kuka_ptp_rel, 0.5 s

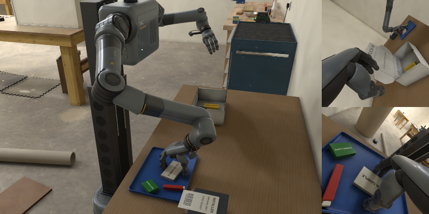R joints 27 64 -54 95 89 -97 -140, 378 -355 20, -1 0 -100, -99 14 1, 71, tips 17 2 123, 27 88 125, 6 90 125, -13 40 67. L joints -48 52 48 117 132 -75 -93, 324 436 254, 45 -28 -85, -27 86 -43, 42, tips 17 -17 124, 26 -75 125, 6 -76 125, -15 -76 121. Torso joints 730. Base. Camera 660 -1161 741, -34 82 -47, 93 37 -2

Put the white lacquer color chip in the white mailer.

R: PTP_REL {A1 0.08, A2 -0.08, A3 0.00, A4 -0.12, A5 -0.02, A6 -0.04, A7 -0.02}
R: GRIP(46.7)
R: SET_thumb({thumb_x 0.3, thumb_y 3.7, thumb_z -0.4})
R: SET_index({index_x -0.7, index_y -7.6, index_z 0.0})
R: SET_middle({middle_x 0.0, middle_y -5.6, middle_z -0.3})
L: PTP_REL {A1 -0.04, A2 -0.04, A3 0.08, A4 0.02, A5 0.04, A6 -0.05, A7 -0.01}
L: GRIP(41.8)
